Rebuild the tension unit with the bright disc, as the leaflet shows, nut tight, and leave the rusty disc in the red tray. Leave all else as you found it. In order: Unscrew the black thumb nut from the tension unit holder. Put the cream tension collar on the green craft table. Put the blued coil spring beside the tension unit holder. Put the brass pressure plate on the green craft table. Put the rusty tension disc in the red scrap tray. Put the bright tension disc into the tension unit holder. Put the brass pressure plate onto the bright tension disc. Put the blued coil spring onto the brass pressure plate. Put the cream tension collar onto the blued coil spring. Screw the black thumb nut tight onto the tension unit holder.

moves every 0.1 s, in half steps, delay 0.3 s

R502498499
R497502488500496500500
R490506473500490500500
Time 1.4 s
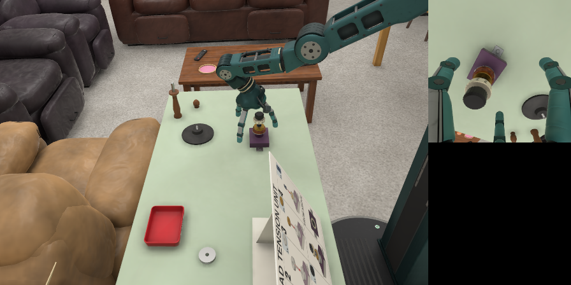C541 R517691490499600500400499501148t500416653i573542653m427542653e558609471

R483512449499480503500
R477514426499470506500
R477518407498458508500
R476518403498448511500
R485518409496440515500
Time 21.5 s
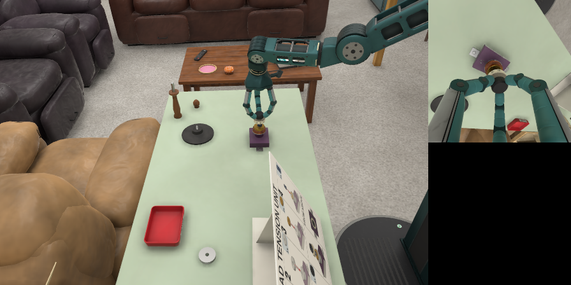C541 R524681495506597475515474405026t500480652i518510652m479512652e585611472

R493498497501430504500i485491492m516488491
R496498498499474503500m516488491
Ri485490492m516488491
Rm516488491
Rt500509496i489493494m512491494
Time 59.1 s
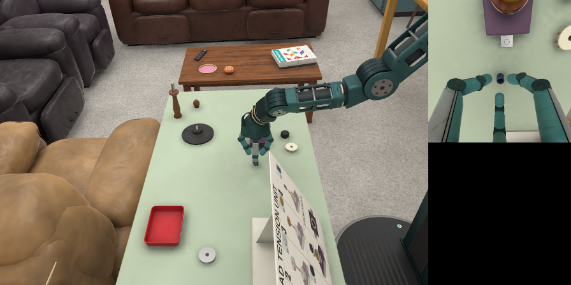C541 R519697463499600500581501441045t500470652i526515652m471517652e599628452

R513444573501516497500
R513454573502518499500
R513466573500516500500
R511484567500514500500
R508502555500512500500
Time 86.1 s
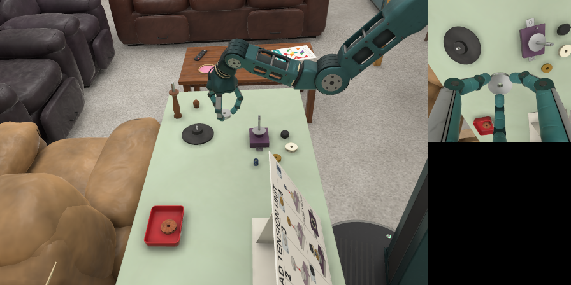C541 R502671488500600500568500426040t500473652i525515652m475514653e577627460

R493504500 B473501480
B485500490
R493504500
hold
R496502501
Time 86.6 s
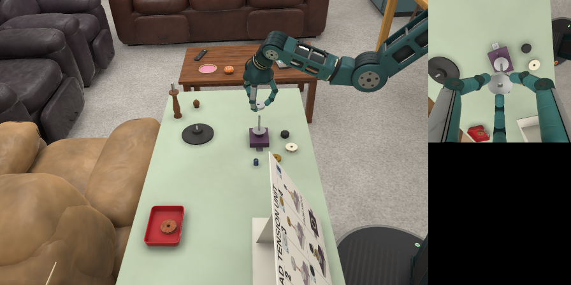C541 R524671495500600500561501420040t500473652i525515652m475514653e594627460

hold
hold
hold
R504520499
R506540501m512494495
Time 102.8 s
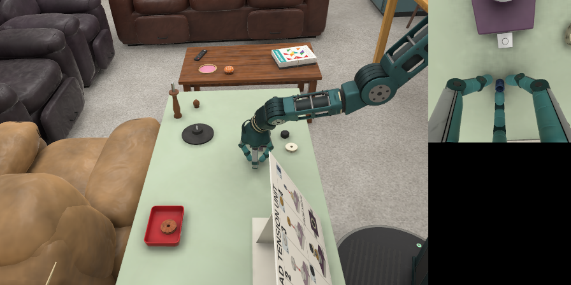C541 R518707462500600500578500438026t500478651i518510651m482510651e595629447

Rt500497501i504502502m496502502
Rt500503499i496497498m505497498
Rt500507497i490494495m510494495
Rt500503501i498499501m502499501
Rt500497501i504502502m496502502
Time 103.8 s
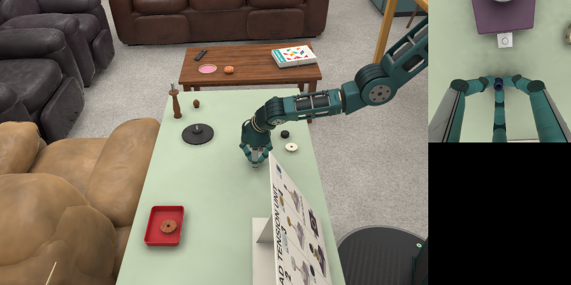C541 R519707462500600500578500438015t500482651i513507651m487507651e595629447

Rt500502499i497498499m504497498
Rt500508497i491495495m510494495
R498496501
R498488501
R502472511500502500500i493496497
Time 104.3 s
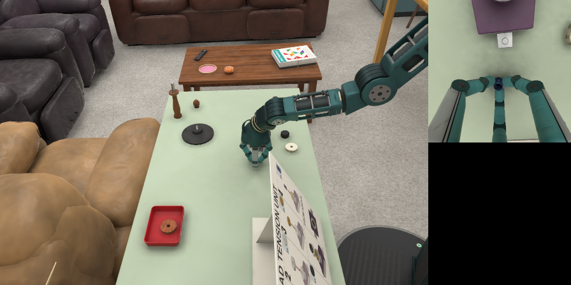C541 R519707462500600500578500438012t500482651i512507651m489506651e595629447

R507456524500506500500
R509440542500510500500
R512430554500514500500
R514426565502516499500
R513426570502518499500
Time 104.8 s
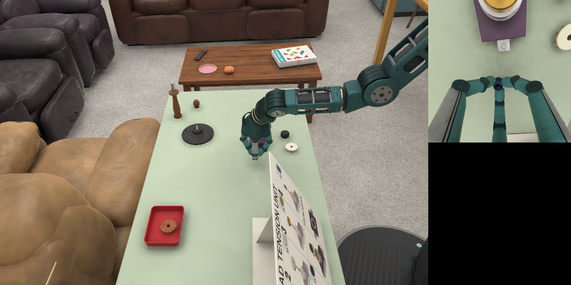C541 R519698466499600500576500435011t500483652i511506651m490506650e598631448

R511432574500516500500
R511442574499516498500
R510458570499514498500
R508478562501512497500
R504494545
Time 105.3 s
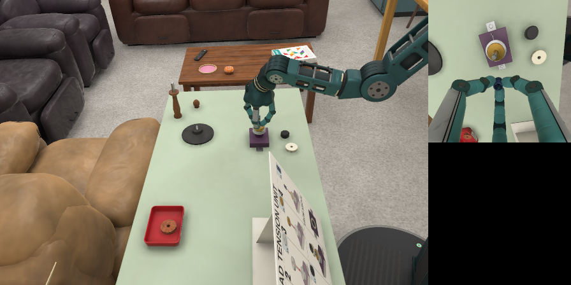C541 R522681483499600500566501425011t500483652i511506651m490506650e599631454

R503506522
R501508504
hold
hold
hold
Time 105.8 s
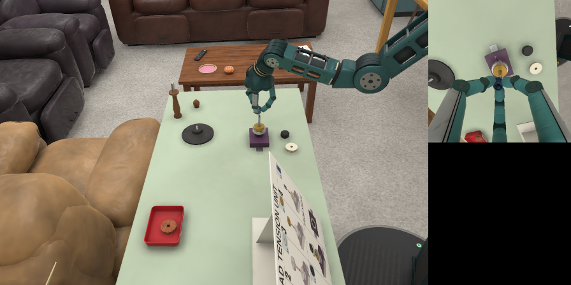C541 R524677495500600500561500421011t500483652i511506651m490506650e597628460

hold
R499502496t500507497i493495496m507495496
R502506492498502501500
R502508492
R501510497
R500512500i494495496m507495496
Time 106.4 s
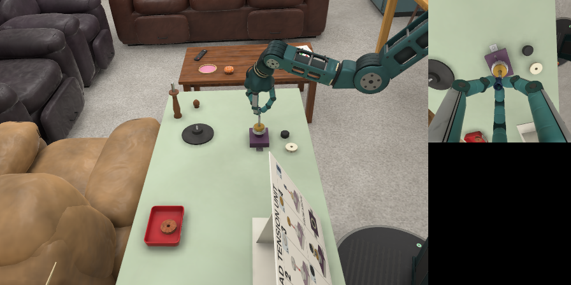C541 R524678494500600500561500421011t500483652i511506651m490506650e597628460

R500510500i494495496m507495497
R500506500i494495497m506495497
Ri494495497m507495497
Ri494495497m507495496
Ri494495496m507495496
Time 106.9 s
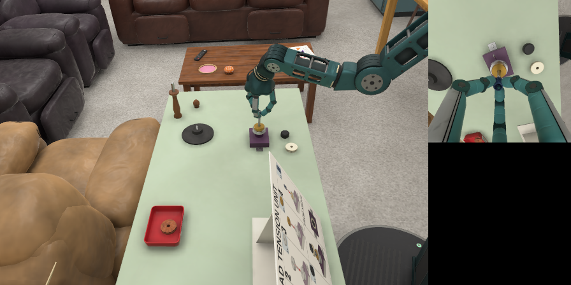C541 R524680493500600499560500420011t500483652i511506651m490506651e597628459

R500502500i494495496m507494496
R500514500i494495496m507494496
R500528500i494495496m507494496
R500536500i494495497m507494496
R500538500i494495497m507494496
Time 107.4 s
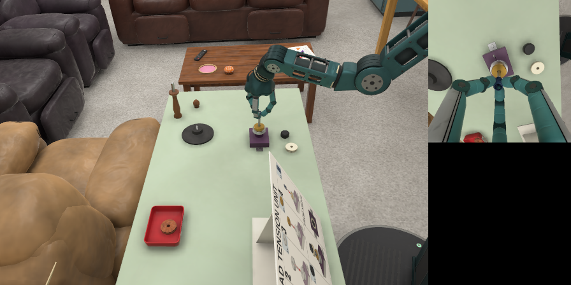C541 R524681493500600499560500420011t500483652i511506651m490506651e597629459

R500532500i494495497m507494496
R500522500i494494496m507494495
R500510500i494494496m507494495
Ri494494496m507494495
Ri494494496m506494496
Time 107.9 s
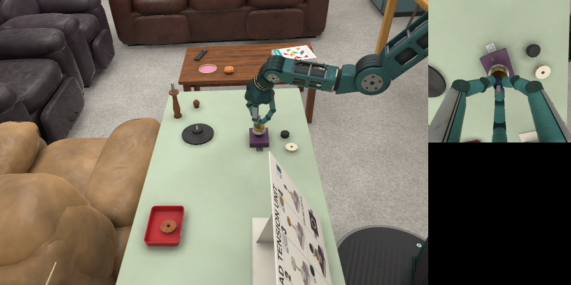C541 R524690493500600499560499420011t500483652i511506651m490506651e597628459

Ri494494496m506494496
Ri494494496m506494496
Ri494494496m506494496
Rt500503498i497497498m503497498
R500500500t500501500i500500501m501500500
R500498500t500499500i501500500m499500500
Rt500498500i501501500m499501500
R500492500t500498500i502501500m498501500
R500482500t500497500i503501500m498501500
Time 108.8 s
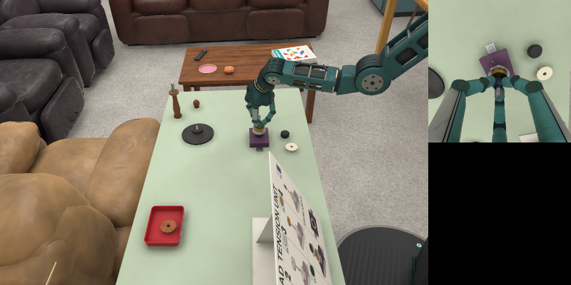C541 R524691493500600500560500420013t500482652i512507652m489506651e598629459

R500470500t500491500i509505500m490506500
R500460500t500486501i514508501m485509501
R500454500t500486501i515509501m483510501
R500450500t500492500
R511460498500500500500i506504500
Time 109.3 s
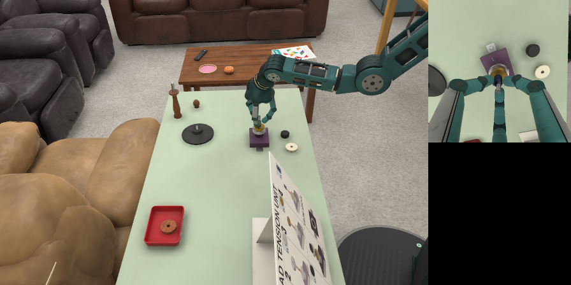C541 R524687493500600500560500420020t500478652i515509651m486508651e598629459

R527478494503502501500t500499500
R544502487503504501500
R555520478
R561540472501500502500
R563554468500498500500
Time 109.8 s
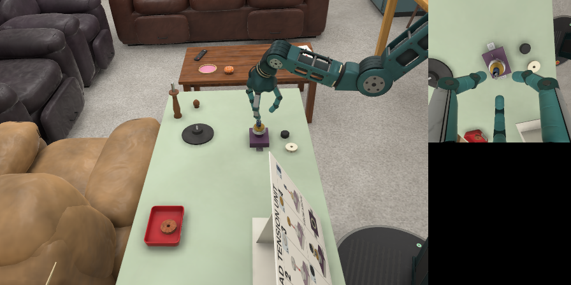C541 R528677492499600501560501420054t500464652i530517652m469518652e602632457

R559564466499496498500
R555568464499494498500
R548564468499494498500
R540554473499496498500
R526538481497496499500
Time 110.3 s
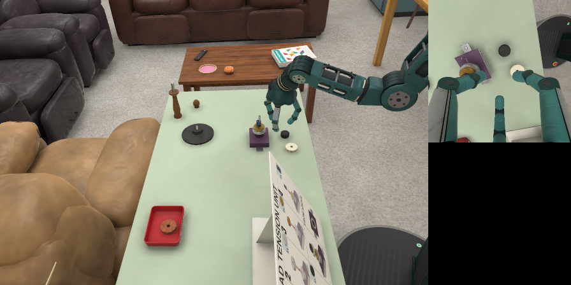C541 R542688485499600501560502420055t500464653i531518652m469518652e616640452

R512518489
hold
hold
R499516503
R499530503502500499500
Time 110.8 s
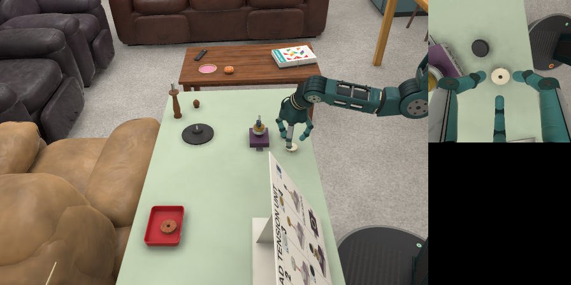C541 R551700479499600500563500423055t500464653i531518652m469518652e626643449

R501536502
R500532500500502500500
R500520500
R498506501500500500500
hold
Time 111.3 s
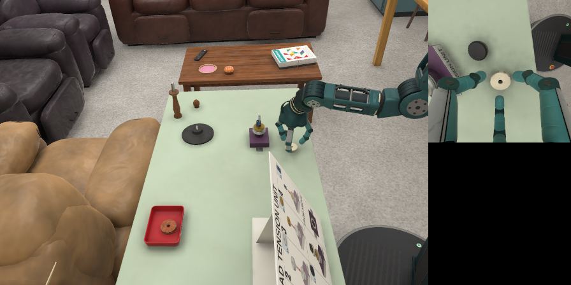C541 R551705480500600500563500423055t500464653i531518652m469518652e626643449

hold
Rt500503500i498499500m502499500
Rt500505500i496498500m504498500
Rt500505500
Rt500505500i496498500m504498500
Rt500505500i496498500m504498500
Rt500505500i496498500m504498500
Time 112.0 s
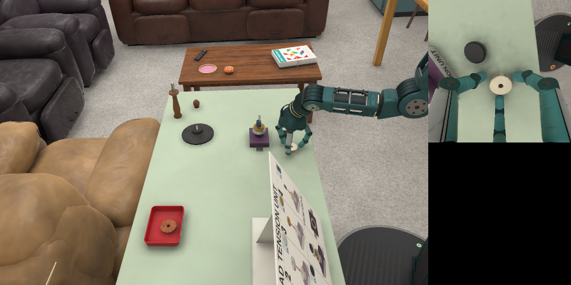C541 R551707480500600500563500422051t500466653i529517652m471517652e625643449

Rt500505500i496498500m504498500
Rt500505500i496498500m504498500
Rt500502499i498499499m502499499
Rt500505498i494497498m506496498
Rt500508496i490494495m511494495
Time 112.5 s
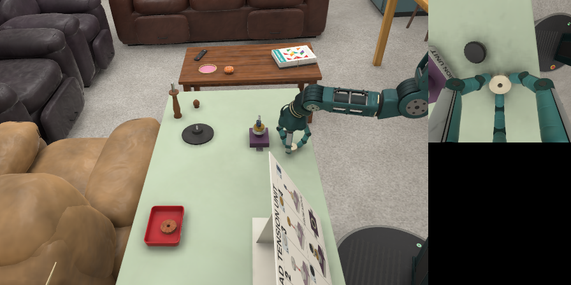C541 R551707480500600500563500422038t500474653i524514653m476514653e626643449

Rt500509496i489494495m511493495
R500498500
R500492500t500508497
R499482503
R489464509500502500500
R476444518501504502500
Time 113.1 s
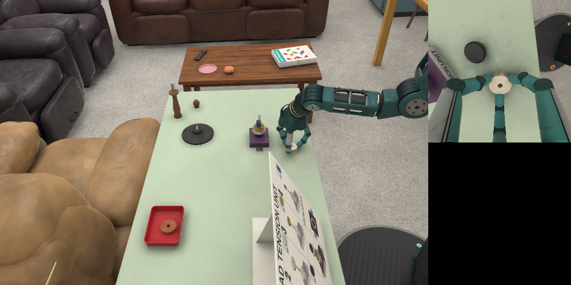C541 R551707480500600500563500422036t500475652i523513652m477513652e626643449

R463430527501506502500
R454424533503506501500
R447422535
R441426534500504500500
R437438532500502500500
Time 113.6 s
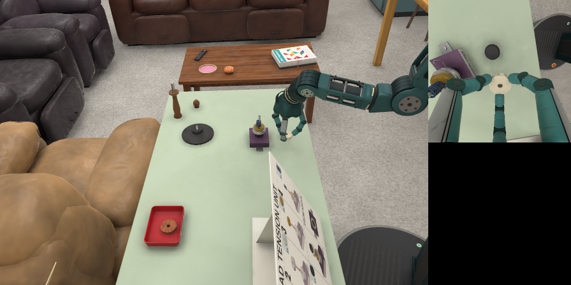C541 R544692485499600501560502420036t500475652i523513652m477513652e618640452

R436450530
R441470527499498498500
R449488521496496498500
R469502511
R488508503
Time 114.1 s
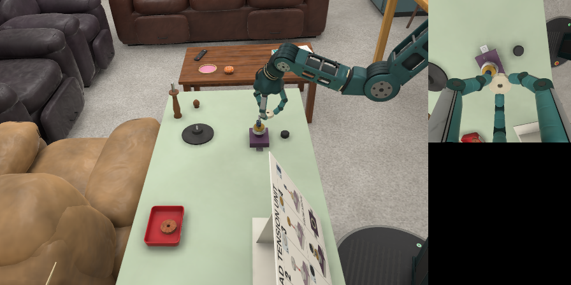C541 R528677493500600501559501419036t500475652i523513652m477513652e600631458

hold
R502502499
hold
hold
R500502500
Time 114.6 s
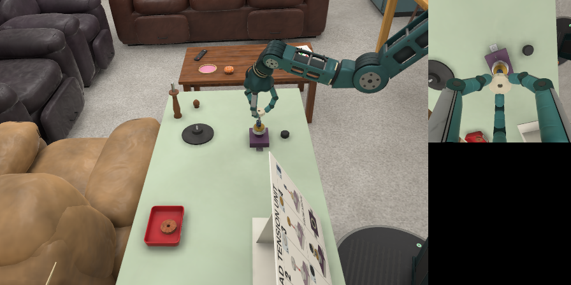C541 R524678495500600500560499420036t500475652i523513652m477513652e596628460

R499506498
R499510498
R499510498
R500510500
R500510500
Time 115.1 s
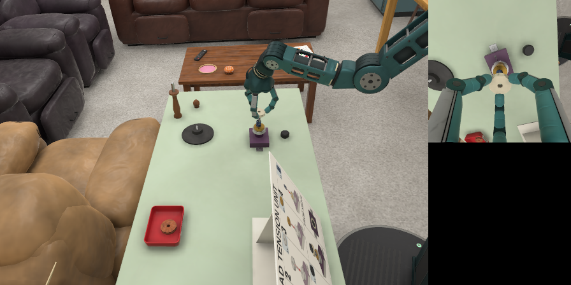C541 R524679494500600500560500420036t500475652i523513652m477513652e597628460

hold
R500502500
hold
hold
R500510500
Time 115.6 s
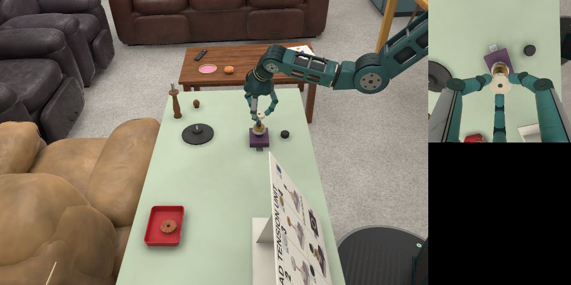C541 R524681494500600500560500420036t500475652i523513652m477513652e597628460

R500522500
R500524500
R500516500
R500508500
hold
hold
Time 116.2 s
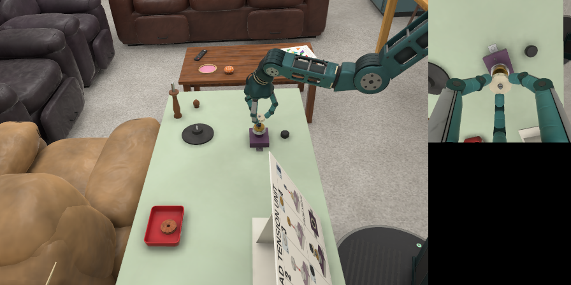C541 R524685494500600500560500420036t500475652i523513652m477513652e597628460

Rt500506498i492496497m508496497
R500498500t500502499i497499499m503499499
Rt500499500i501500500m499500500
R500496500t500499500i501501500
R500486500t500498500i502501500m499501500
R500476500t500498500i502501500m498501500
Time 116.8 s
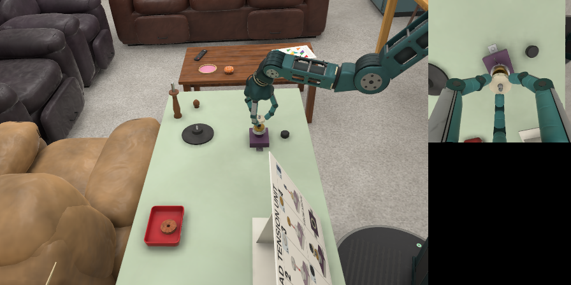C541 R524685494500600500560500420037t500475652i524514652m476514652e597628460

R500466500t500496500i503502500m496502500
R506458501t500496500m497502500
R526468502t500496500
R549490506
R568520508501502502500
